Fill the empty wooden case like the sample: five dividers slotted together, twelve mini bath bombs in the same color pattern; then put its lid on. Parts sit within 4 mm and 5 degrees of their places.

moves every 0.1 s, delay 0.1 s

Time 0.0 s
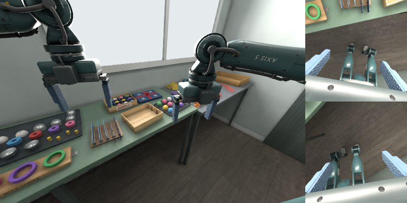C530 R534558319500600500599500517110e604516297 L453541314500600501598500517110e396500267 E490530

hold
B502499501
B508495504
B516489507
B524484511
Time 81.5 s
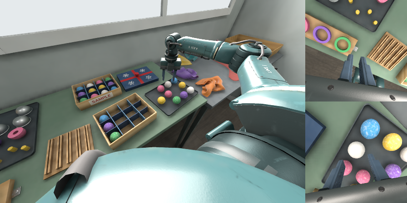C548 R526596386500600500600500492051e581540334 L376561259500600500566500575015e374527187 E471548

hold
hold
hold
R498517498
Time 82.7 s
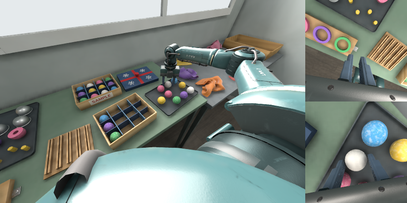C548 R526608385500600500600500492051e580544334 L376561259500600500566500575015e374527187 E471548

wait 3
R500500500500500500497
hold
hold
R500496500
R500491500
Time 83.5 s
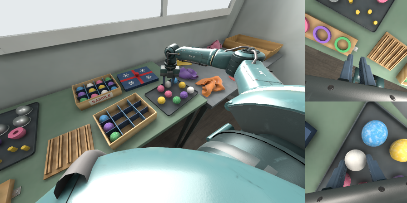C548 R526608385500600500600500492043e580544334 L376561259500600500566500575015e374527187 E471548

R500481500
R498473499
R491466493
R481466485
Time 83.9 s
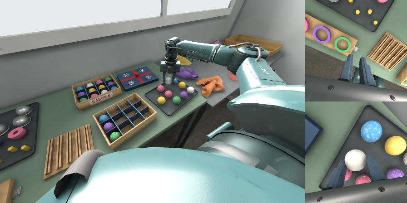C548 R524597384500600500600500492043e581541334 L376561259500600500566500575015e374527187 E471548

R466477474
R455491465
R450499460e478496509
R449501460
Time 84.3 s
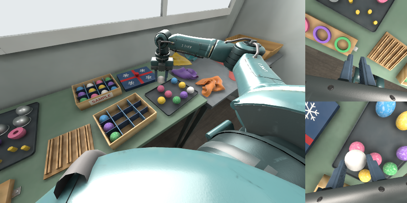C548 R507591370500600500600500492043e574539337 L376561259500600500566500575015e374527187 E471548

R450500460
R449500459
R449500459
R450500460
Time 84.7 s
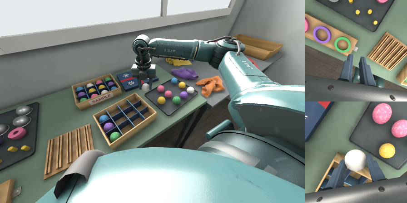C548 R486592353500600500600500492043e560539340 L376561259500600500566500575015e374527187 E471548

R449500459
R450500460
R450500460
R454500463
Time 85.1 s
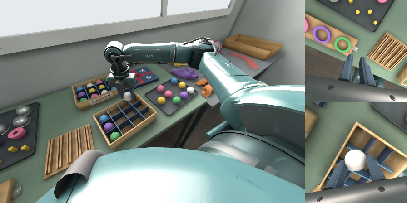C548 R465592335500600499600499492043e539540341 L376561259500600500566500575015e374527187 E471548

R465500471
R477500481
R488499490
hold
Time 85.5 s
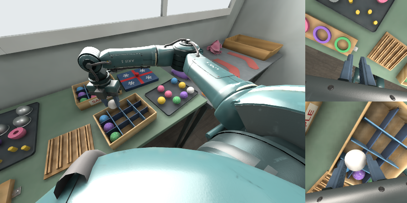C548 R453592326500600499600500492043e527540338 L376561259500600500566500575015e374527187 E471548

hold
hold
hold
R499514501501500500500
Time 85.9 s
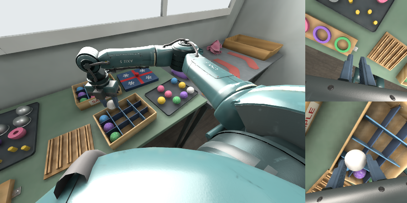C548 R453592326500600499600500492043e527540338 L376561259500600500566500575015e374527187 E471548

R497527501
R498527500
R499518500
R500509500
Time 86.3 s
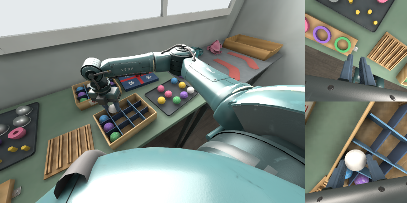C548 R452602326500600500600500492043e526545338 L376561259500600500566500575015e374527187 E471548

hold
hold
hold
R500501500500500500503
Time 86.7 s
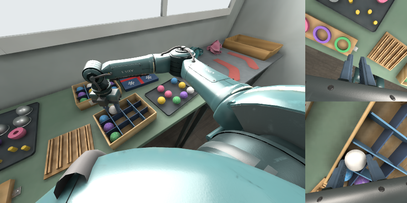C548 R452602326500600500600500492043e526545338 L376561259500600500566500575015e374527187 E471548

hold
hold
hold
hold
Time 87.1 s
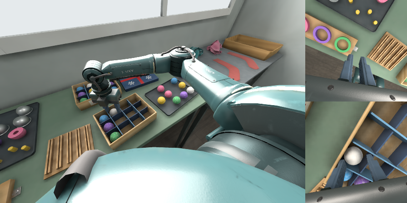C548 R452602326500600500600500492046e526545338 L376561259500600500566500575015e374527187 E471548

hold
hold
hold
hold
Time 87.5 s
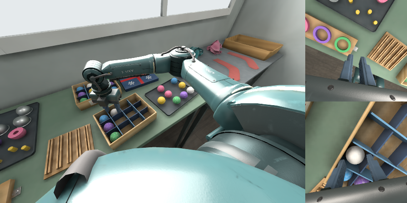C548 R452602326500600500600500492046e526545338 L376561259500600500566500575015e374527187 E471548

hold
R500500501
R500495501
R500488500
R500481500
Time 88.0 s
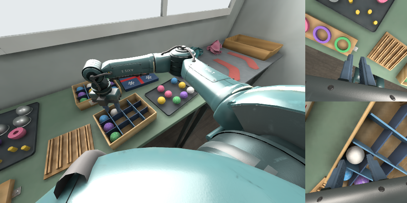C548 R453600326500600500600500492046e526544338 L376561259500600500566500575015e374527187 E471548

R503478501500500500505
R520486508e521488506
R539496516e541493509
R551502520e551500508
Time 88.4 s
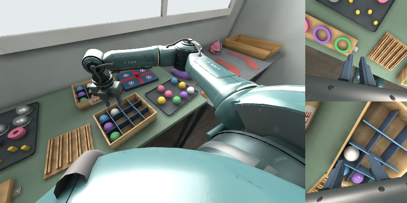C548 R461594330500600500600500492051e535539340 L376561259500600500566500575015e374527187 E471548

R554503521
R554503521
R554503521
R554503521
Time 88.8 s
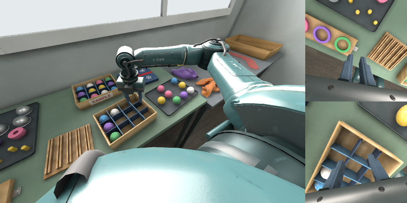C548 R484595339499600500600501492051e559540340 L376561259500600500566500575015e374527187 E471548

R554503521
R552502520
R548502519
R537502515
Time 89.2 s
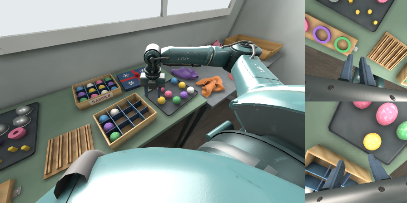C548 R506596347499600500600501492051e580541334 L376561259500600500566500575015e374527187 E471548

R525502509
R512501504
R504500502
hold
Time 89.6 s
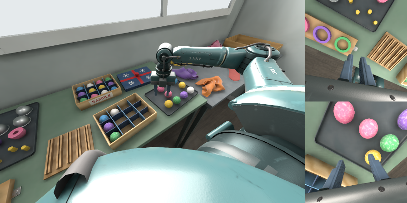C548 R513596350500600500600500492051e586541332 L376561259500600500566500575015e374527187 E471548

hold
R510500492
R520500485
R524500483
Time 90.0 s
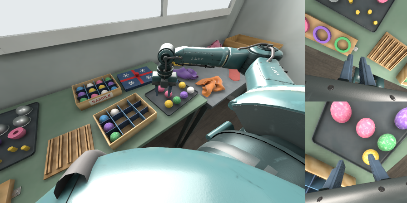C548 R517596347500600501600500492051e590541329 L376561259500600500566500575015e374527187 E471548

R521500486
R512500492
R504500497
hold
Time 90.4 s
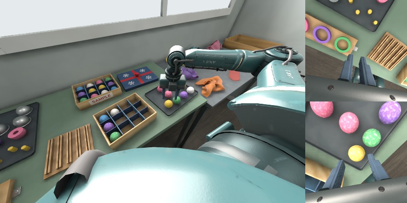C548 R523596343500600501600500492051e596540325 L376561259500600500566500575015e374527187 E471548

hold
R500518500499500499500
R501534500e497506502
R501532499
R501519500
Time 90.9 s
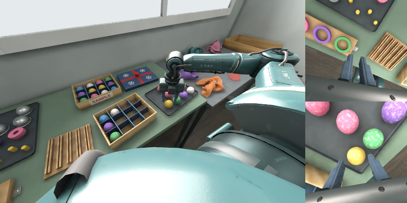C548 R523605343501600499600499492051e595542326 L376561259500600500566500575015e374527187 E471548

R500509500
hold
R500500500
R500500500500500500490
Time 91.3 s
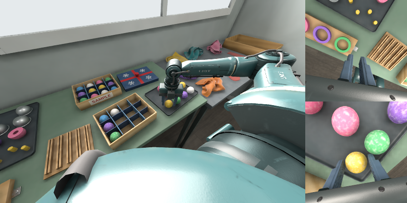C548 R523609343500600499600500492051e594543326 L376561259500600500566500575015e374527187 E471548

hold
R500500500
hold
hold
R500500500500500500497
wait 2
R500496500
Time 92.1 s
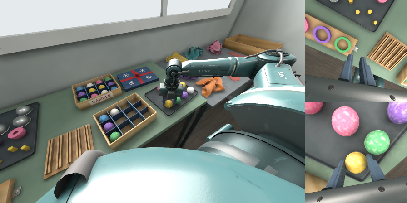C548 R523609343500600499600500492044e594543326 L376561259500600500566500575015e374527187 E471548

R500490500
R500481500
R498473499
R489466496
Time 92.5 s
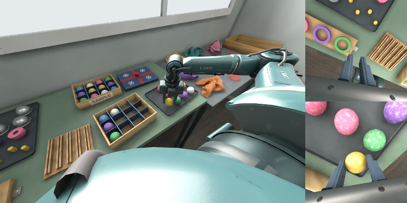C548 R523601342500600500600500492044e595541325 L376561259500600500566500575015e374527187 E471548

R477464491
R461477483500500500500
R447491477e453495527
R441499474
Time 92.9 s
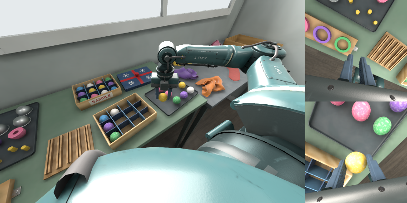C548 R507591336501600500600499492044e582539334 L376561259500600500566500575015e374527187 E471548

R440500474
R440501474
R440501474
R442500474
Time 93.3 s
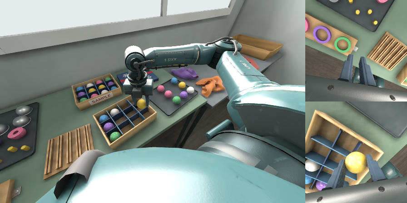C548 R482592325501600499600499492044e554539341 L376561259500600500566500575015e374527187 E471548

R446500475501500501500
R457500480e453498496
R471500487500500501500e470497496
R486500494
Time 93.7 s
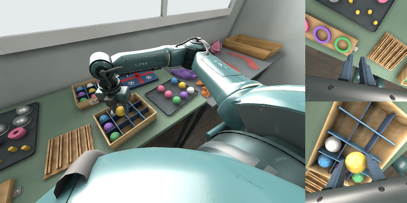C548 R464592317501600500600499492044e534539340 L376561259500600500566500575015e374527187 E471548

R496500499
hold
hold
R500500500
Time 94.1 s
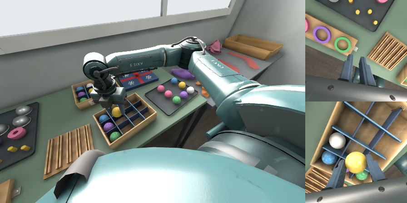C548 R462592316500600500600500492044e533539340 L376561259500600500566500575015e374527187 E471548

hold
R500507500
R501521500
R501527500
R500522500
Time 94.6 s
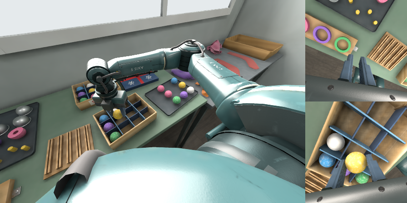C548 R463599316500600500600500492044e533542340 L376561259500600500566500575015e374527187 E471548

R500513500
hold
hold
hold
R500501500500500500503
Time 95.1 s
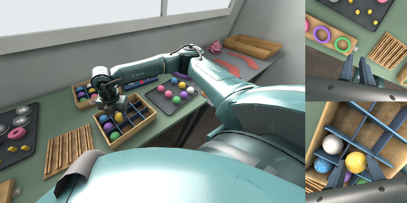C548 R463602316500600500600500492044e533544340 L376561259500600500566500575015e374527187 E471548

hold
hold
hold
hold
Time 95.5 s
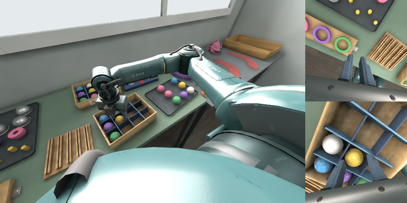C548 R462602316500600500600500492047e534544340 L376561259500600500566500575015e374527187 E471548

hold
hold
hold
hold
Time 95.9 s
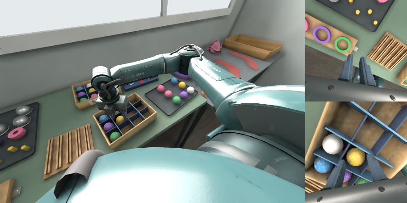C548 R462602316500600500600500492047e534544340 L376561259500600500566500575015e374527187 E471548

hold
R500495501
R500488501
R500481500
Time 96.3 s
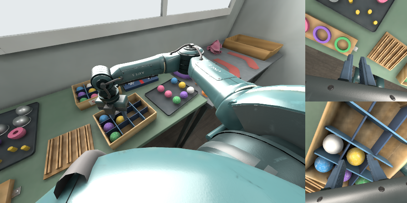C548 R463598316500600500600500492047e534543340 L376561259500600500566500575015e374527187 E471548

R503479502500500500505
R521486516
R540496530
R551502539
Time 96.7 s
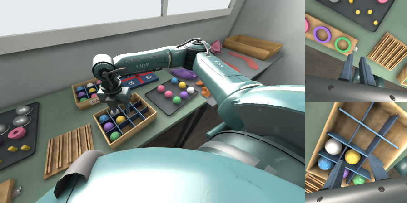C548 R471594323500600500600500492052e544540341 L376561259500600500566500575015e374527187 E471548

R555503541
R555503541
R555503540500500499500
R555503541e549496486
